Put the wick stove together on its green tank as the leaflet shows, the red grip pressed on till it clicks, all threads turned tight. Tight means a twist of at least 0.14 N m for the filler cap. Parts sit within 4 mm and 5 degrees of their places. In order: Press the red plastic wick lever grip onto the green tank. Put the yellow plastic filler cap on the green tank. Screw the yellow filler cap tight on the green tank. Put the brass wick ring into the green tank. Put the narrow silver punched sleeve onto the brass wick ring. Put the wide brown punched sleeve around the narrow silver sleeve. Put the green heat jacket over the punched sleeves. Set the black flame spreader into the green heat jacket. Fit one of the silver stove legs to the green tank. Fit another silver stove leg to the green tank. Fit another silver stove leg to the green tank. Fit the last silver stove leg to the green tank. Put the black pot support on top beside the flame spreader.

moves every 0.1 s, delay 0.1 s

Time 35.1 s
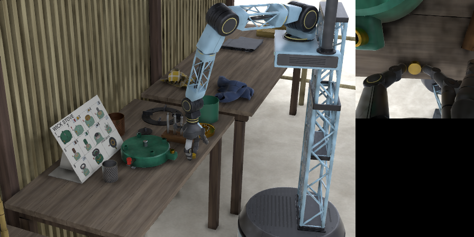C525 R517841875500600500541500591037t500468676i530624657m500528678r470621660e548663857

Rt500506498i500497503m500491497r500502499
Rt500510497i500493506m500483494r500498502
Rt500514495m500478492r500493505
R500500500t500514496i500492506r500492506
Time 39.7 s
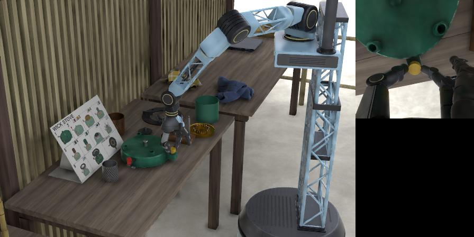C525 R491827864500600500572500569028t500473675i530594676m500524678r470595676e560668842

R501500500501544500500e514515485
R501500501501544500500m500486496e523530476
R500500500501543500500e528535473
R500500500500534501500t500505499m500492498e519524483
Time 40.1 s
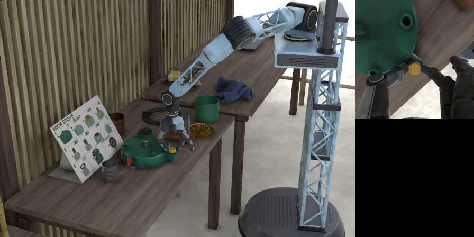C525 R492827864500600500599500512028t500472675i530594676m500524678r470595676e566675836

R500500501500518501500t500501500m500499500
Rt500499500m500500499
Rt500499500m500500499
Rt500498500m500500499
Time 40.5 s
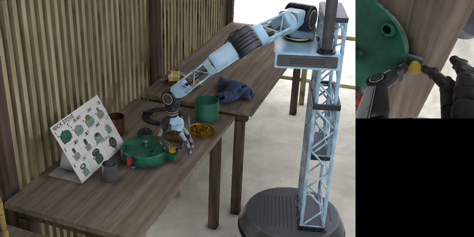C525 R491827864500600500598500480031t500472675i530594676m500526678r470595676e571681831

Rm500501500
Rt500494500i500502499m500504500r500502499
Rt500492500i500516492m500507500r500515492
Rt500491500i500520489m500506500r500517491
Rm500503500r500517490
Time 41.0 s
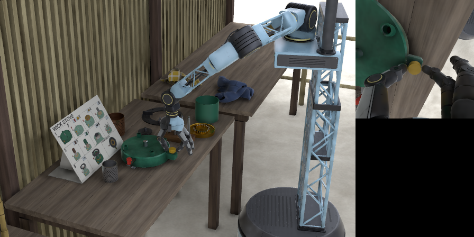C525 R492827864500600500598500481038t500468675i530598674m500529678r470598675e571681831

R500501500500492499500t500495501i500516489r500516489
R501501501500475499500i500511491r500513490
R501501501500461499500i500509493e464457534
R501502500499455499500t500499501r500505496e449444552
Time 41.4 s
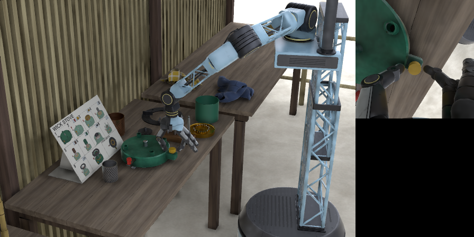C525 R492826864500600500600500496047t500462675i530620661m500533678r470620661e570680832

R498501498498451499500t500501501i500503498e454452553
R499501498499451499500
R501501496500451499500t500501501
R500501497500451499500t500502500
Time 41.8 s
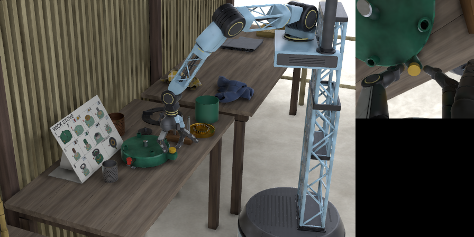C525 R491827865500600500581500558048t500462676i530624657m500533678r470625657e554662850

R499499501499450499500t500503499i500501499
R499499502499459500500
R500499499500479500500
Ri500502498
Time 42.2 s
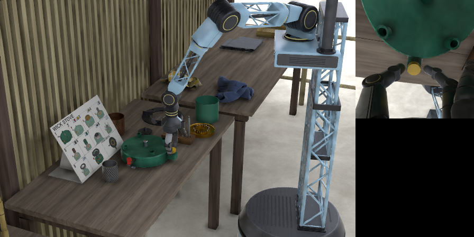C525 R491827864500600500525500597045t500464676i530623658m500533678r470625657e549658857

R501500500500500500500t500501500
Rt500503500i500502498m500497500
Rt500506500m500494500
Rt500509500m500496500
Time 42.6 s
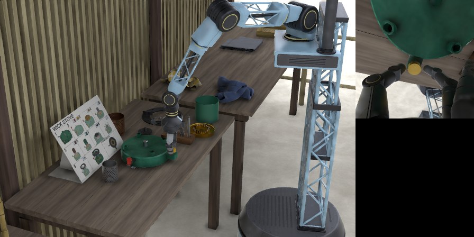C525 R491827864500600500520500598044t500465676i530623659m500532678r470625657e549658858

Rt500504500m500496500
Rt500504500m500496500
Rt500499500m500496500
Rt500501500m500499500
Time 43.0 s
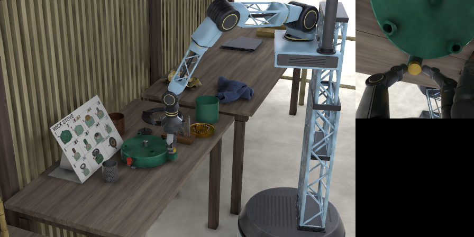C525 R491827864500600500520500598032t500471676i530622659m500526678r470625657e549658858

Rt500505499i500501499m500495498r500498501
Rt500509498i500497503m500490497r500494505
Rt500510497i500493506m500487496r500493506
R500500500500510500500i500491507r500492506
R500500501500529500500t500510497i500491507m500487496r500492506
R501499501500544500500i500493505r500492506
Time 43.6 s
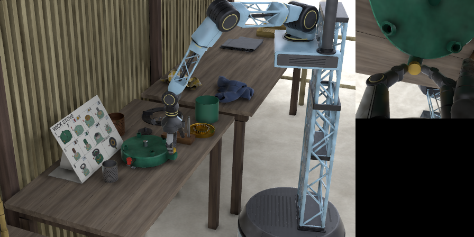C525 R491827864500600500525500597029t500472676i530617664m500524677r470618663e549659857

R501499500500549500500i500494504r500492505
R501500500501549500500i500497502r500492505
R501500501501548500500i500496502r500492505e519517474
R501500501501548500500i500496502r500492505e529526464
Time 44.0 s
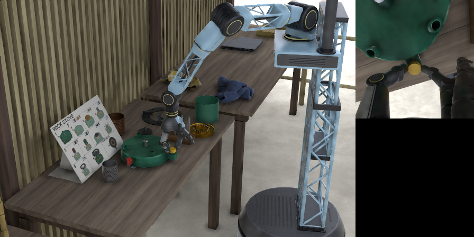C525 R491827864500600500580500560029t500472676i530609670m500524677r470608670e554662850

R501499501501546500500i500496502r500492505e537536458
R501499500501545501500i500495503r500494503e540543459
R500500500501535501500t500505499i500498501m500493498r500499500e530536471
R500500502500517500500t500499500i500502499m500499500r500504497e515520486
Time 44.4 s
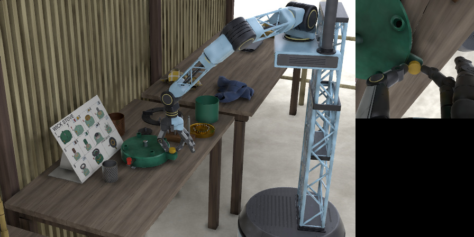C525 R492827863500600500600500496028t500473675i530604672m500524677r470599675e567676835

R500501503500504500500m500501500
Rt500498500r500504498
Rm500501499
Rt500497500
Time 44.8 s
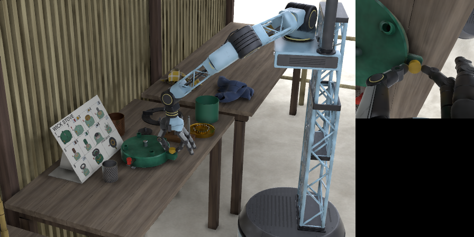C525 R491827863500600500598500481030t500472675i530605671m500526678r470603672e571681831

Rt500494501m500503500
hold
Rt500493501
Rt500493501
R500501502500490500500t500494501
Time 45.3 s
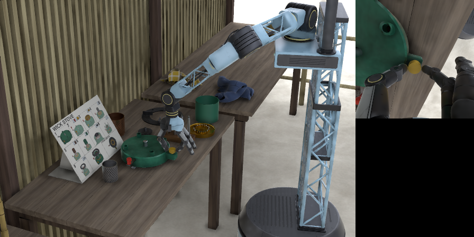C525 R492827863500600500598500481036t500469675i530606671m500528677r470604672e571681831

R501501502500473499500
R501502502500460499500
R501502501500453499500e458451542
R501502499500451499500t500499500e440435566
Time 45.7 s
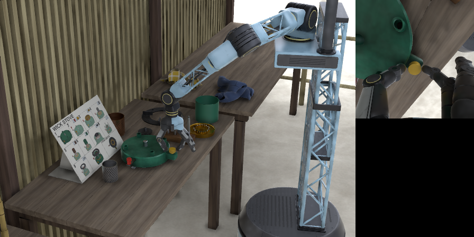C525 R491826864500600500599500512040t500465676i530606671m500528678r470604672e570679833

R498501497499446499500t500501500
R498501495498442499500t500501501
R499499496499446499500t500503500i500508495m500501500r500509495
R500499499500450499500i500513491r500515490
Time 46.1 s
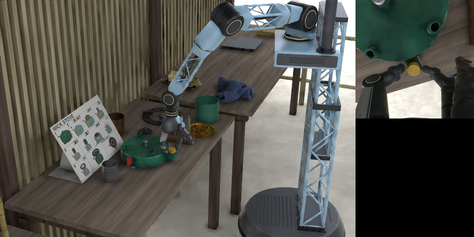C525 R491827864499600500567500574041t500465676i530606671m500529678r470604672e552661853

R499499501500462499500m500502501r500515490
R499499501499482500500i500507494r500510492
Ri500505496r500508493
Ri500507493m500499500r500506495
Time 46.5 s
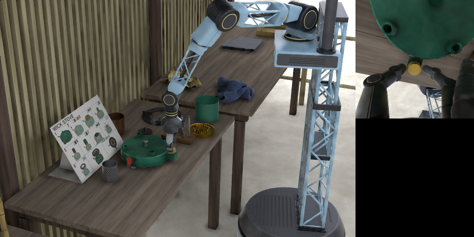C525 R491827864500600500520500598040t500467676i530617663m500530678r470619662e548658859

Rt500503500m500495500
Rt500505500m500494500
Rm500494500
Rt500505500m500495500
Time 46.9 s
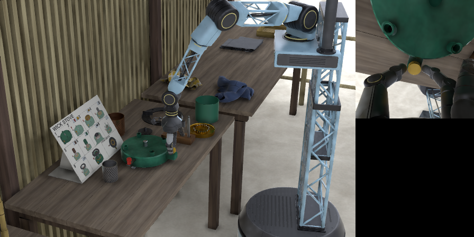C525 R491827864500600500520500598035t500469676i530620662m500527678r470625657e548658859

Rt500501500m500499499
Rt500503499i500504496m500494498r500499501
Rt500506498i500501499m500488496r500496504
Rt500509497i500497503m500484495r500491507
R500500500i500494504r500491507
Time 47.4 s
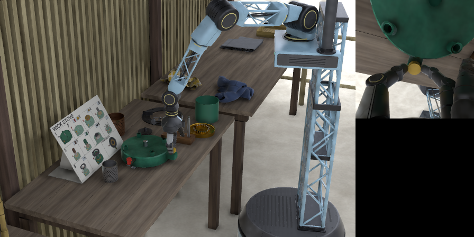C525 R491827864500600500521500598029t500471676i530618663m500524678r470623659e548658859

Rt500509497i500494504m500485495r500492506
Ri500494504r500492506
Ri500492505r500492505
Ri500492505r500492505
